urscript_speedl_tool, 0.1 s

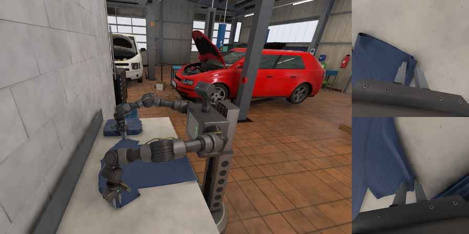R -424 784 1266, 17 98 -10, -85 19 49, 21. L -280 786 610, 0 100 0, -55 0 -83, 21. Base. Camera 805, 2 40 91, 100 -4 0

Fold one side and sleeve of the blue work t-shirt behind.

speedl(in_tool([0.003, 0.022, -0.004, 0.00, 0.00, 0.00]), a=5) # right
rq_move(198) # right
speedl(in_tool([0.001, 0.014, -0.001, 0.00, 0.00, 0.00]), a=5) # left
rq_move(198) # left
set_base([0.000, 0.000, 0.00])
